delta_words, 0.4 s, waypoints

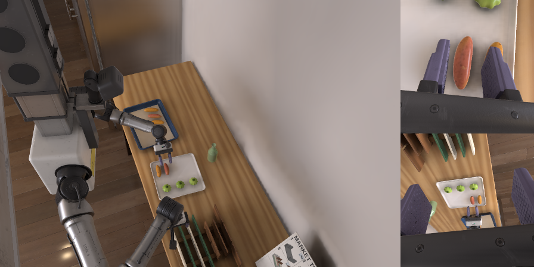R -39 1301 523, 4 100 7, -96 6 -28, 94. L -104 1647 1025, 24 60 -77, -96 0 -29, 39. Base. Camera 2579, 4 80 60, 100 -5 0

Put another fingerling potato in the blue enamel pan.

R right 0 L right 6 down 41 near 15 cw 1 close 11 B500500500
